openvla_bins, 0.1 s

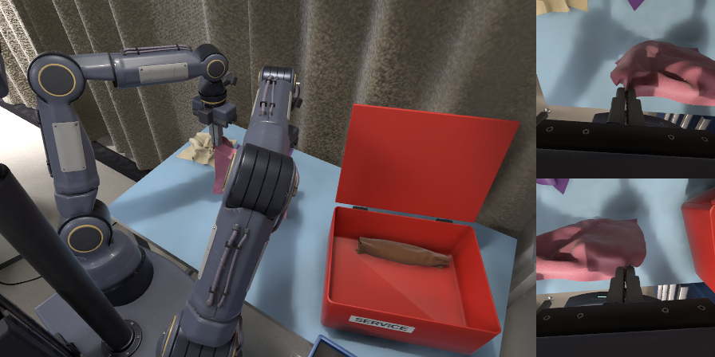R 10 -38 877, -4 74 67, 84 39 -38, 2. L -142 -106 944, -3 74 68, 84 39 -38, 2. Base. Camera 868, 0 -70 -72

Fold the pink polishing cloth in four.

124 125 118 124 127 130 0 124 125 118 124 125 130 0 128 128 128
